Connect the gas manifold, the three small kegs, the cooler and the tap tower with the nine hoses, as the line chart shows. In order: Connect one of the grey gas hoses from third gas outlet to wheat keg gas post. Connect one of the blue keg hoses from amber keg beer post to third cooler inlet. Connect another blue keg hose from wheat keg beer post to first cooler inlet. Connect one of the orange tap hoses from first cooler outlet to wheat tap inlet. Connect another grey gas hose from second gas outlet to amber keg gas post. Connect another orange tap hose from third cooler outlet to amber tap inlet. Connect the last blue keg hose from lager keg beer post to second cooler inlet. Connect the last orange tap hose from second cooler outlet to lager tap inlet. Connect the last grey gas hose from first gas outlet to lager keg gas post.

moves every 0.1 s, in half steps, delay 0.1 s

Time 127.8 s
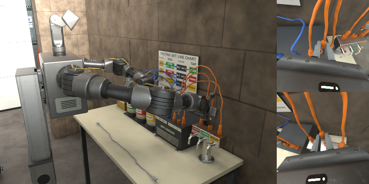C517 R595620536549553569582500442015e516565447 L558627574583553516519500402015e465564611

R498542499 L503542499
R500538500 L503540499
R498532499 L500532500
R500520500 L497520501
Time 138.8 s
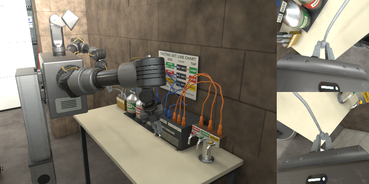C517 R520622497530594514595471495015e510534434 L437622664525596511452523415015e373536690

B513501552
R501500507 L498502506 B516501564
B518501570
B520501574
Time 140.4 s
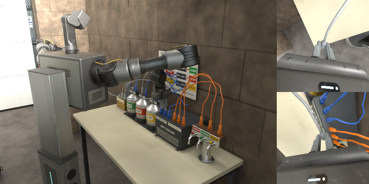C517 R534623577520594526587471540015e554534514 L383622685517596522497523403015e315536678

hold
hold
hold
R500496506502502501500 L510496513501498498500
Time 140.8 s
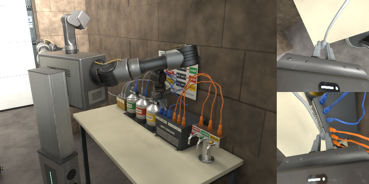C517 R534622577520595526587471540015e554534514 L383623685517596522497523403015e315536678

R498492516506504502500 L522492531500496496500
R494486530508508506500 L538486559499494491500
R492482540512510507500 L554482579499492487500
R492476546516512509500 L565478594500490485500e530494512
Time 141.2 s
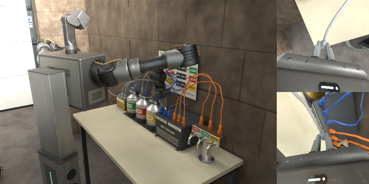C517 R534621580519594528588471537015e554534515 L387621691519596522500522403015e316536679

R492474551518514510500 L569474600501490483500e540492514
R492474551518514510500 L570472603501490483500e541494515
R492476551516514509500 L570472603501490483500e550498516
R492474551516514509500 L572474604501490483500e556498517
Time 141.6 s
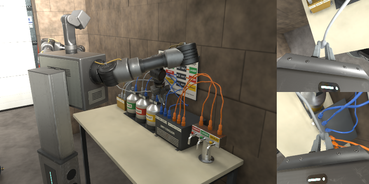C517 R532616589516592537593473525015e554532517 L400617710527594523508521403015e324535682

R492474551518514510500 L570474603501490483500e562500517
R492474551518514510500 L570474603501488483500e567502517
R492474551518514510500 L572472604501488483500e574504516
R493474549516514509500 L571472601501488483500e581506514
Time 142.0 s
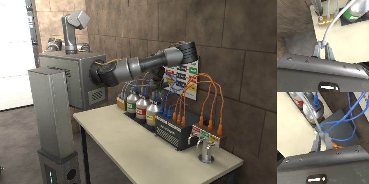C517 R530611600515588545596477513015e553531520 L414612731536590524517519403015e336535685

R492474551516514509500 L570474603501490483500
R489474552516514509500 L569474600501490483500
R488476556518514510500 L565480594501488483500
R480480568516514509500 L556492573502488486500
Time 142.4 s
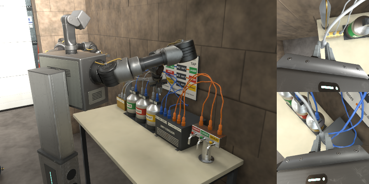C517 R529606610514584553598482502015e553529525 L428607751544586526526516405015e354537688

R471488581513512510500e486488574 L545506547501490487500
R457494599511510509500 L530522521500492489500
R446498608510510506500 L518532503499492491500
R442500612508510506500 L513538495499492491500
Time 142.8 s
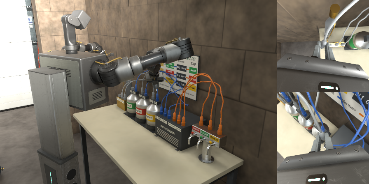C517 R524604625514579559599489492015e550528539 L437607761549582529534513407015e367543688

R443500611508510508500e455500613 L513538490499492491500
R445500611510512508500e448500608 L515540489499492493500
R448500610510512508500e444506602 L516538487499492493500
R447502612510510506500e442512597 L518536488498492490500
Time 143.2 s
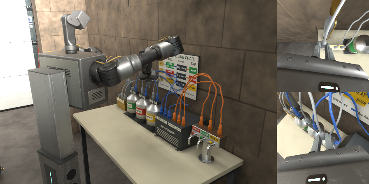C517 R512604648515577562599494484015e541527562 L440615760552580532540510409015e365549689

R446502614510510506500e437516595 L515540489498492490500
R445500611510510506500 L515538491499494491500
R445500611508510508500 L515540489499494493500
R448500610508510508500 L515538489499492493500
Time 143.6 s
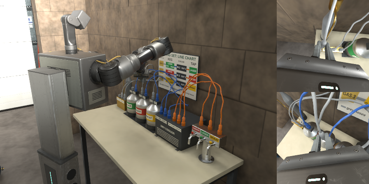C517 R502605670515574566597501476015e529530581 L443623758555577533545507411015e364555689

R449500611510510506500e418524576 L518536488499492493500
R449500611510510506500 L516538487499492491500
R449502607511510505500 L514540488500494489500
R453510591513510499500 L511540489504494486500e482534497
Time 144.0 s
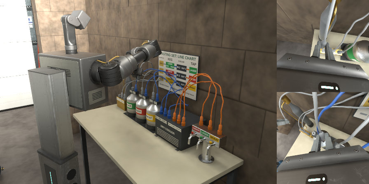C517 R491605692516571569595507470015e513536596 L447630755557574535550504413015e363561689

R461516573516508492500 L508540486508494482500e472540499
R473524543520506484500 L505538483513496475500
R480528522522504479500e472548521 L501534481517498470500
R487528505519504480500e490550509 L498526484515498474500
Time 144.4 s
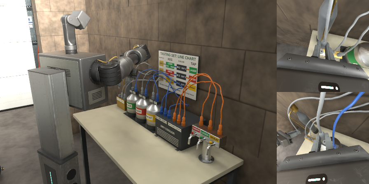C517 R483609708524561575593506465015e498546606 L448639753565563542553501415015e355572688

R493518501512502486500e496536505 L498518488510498480500
R498510499506500492500e497516501
Re499506502
hold
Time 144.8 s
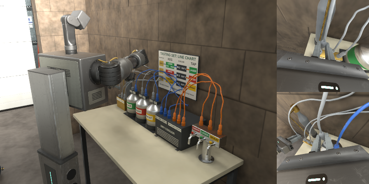C517 R481612708530553579593500464015e497551607 L448643751571553546554500416015e352577687

hold
hold
R500518500 L500520500
R500536500 L500538500
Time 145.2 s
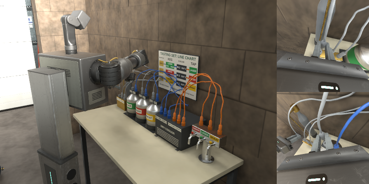C517 R481612708530553579593500464015e497551607 L448642751571553546554500416015e352577687

R498550499 L500550500
R498546499 L501546503
R498544499 L500544500
R501538498e501534498 L498538499
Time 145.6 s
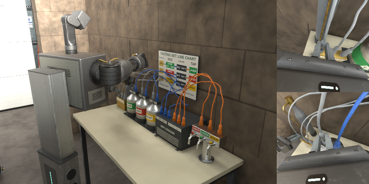C517 R481622708530553579593500464015e497556607 L448652751571553546554500416015e355583685

R501536498e502536496 L498538499
R500542500497500501500e499534497 L500544500
R500536500e496518500 L500538500
R501530503e497508501 L500534500
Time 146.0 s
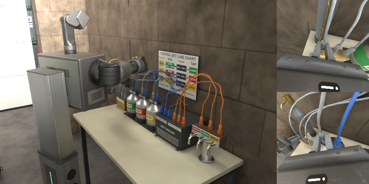C517 R481625708531550581593500464015e497562607 L448654751573550547554500416015e357587684

R501510503 L500514500
R501496503 L500498500
R501494503 L500494500
hold
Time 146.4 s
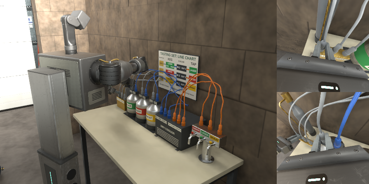C517 R481625708531553579593500464015e497562607 L448655751572552546554500416015e356587684

hold
R502494501503500499512 L500494500500500500512
hold
hold
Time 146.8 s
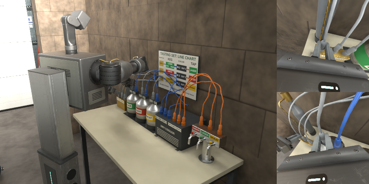C517 R481625708530553579593500464015e497561607 L448655751571553546554500416015e356586684

R501496498500500500500 L499498497
R499498497 L497502497
R496492490 L490496494
R490486476 L478486486
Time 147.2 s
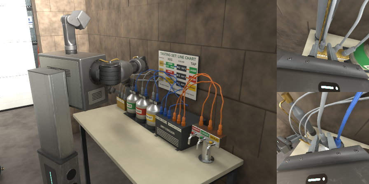C517 R481624708530553579593500464027e497561607 L448654751571553546554500416027e356586684

R480478455497500501500e520482493 L459476474499500502500e443470507
R470474438e521480491 L438474466498500504500e424462505
R455480425493500501500e519502491 L421482461495500507500e417464502
R449494420490500502540e515542491 L412494461494500508540e412470492
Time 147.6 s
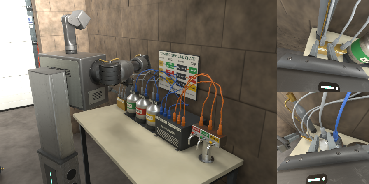C517 R476620699530554579593500464027e501558605 L439650746570554546555500416027e346581685

R445504423487500505540e500562494 L411504465494500510540e420472488
R448508428487502505540 L416508467494502510540
R460506444490502502540 L437506474494502508534
R473504461495500502529 L456504482496500505500
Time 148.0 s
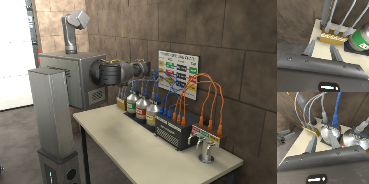C517 R465620683528562574593500464056e501568605 L420651738566561543554501416065e327575683

R486502481497500501500 L478502491497500503500
R497502492
hold
hold
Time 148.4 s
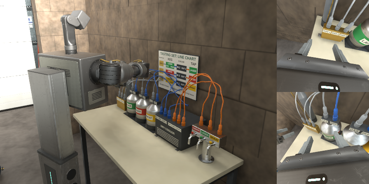C517 R463621680528562573593500464070e500568605 L418651737565563542554500416070e325574682

L500500500
hold
hold
hold
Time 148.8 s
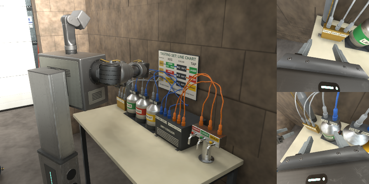C517 R463621680528563573593500464070e500568605 L418651737565563542554500416070e325574682

hold
hold
hold
hold
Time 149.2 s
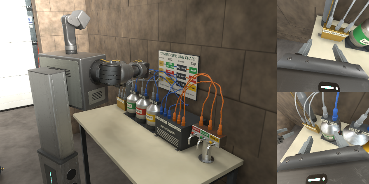C517 R463621680528563573593500464070e500568605 L418651737565563542554500416070e325574682

hold
hold
hold
hold
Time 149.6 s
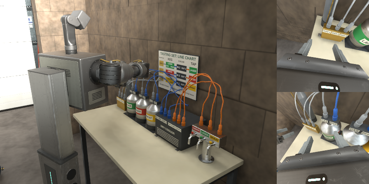C517 R463621680528563573593500464070e500568605 L418651737565563542554500416070e325574682

hold
hold
hold
hold
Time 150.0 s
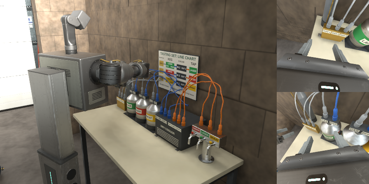C517 R463621680528563573593500464070e500568605 L418651737565563542554500416070e325574682

done
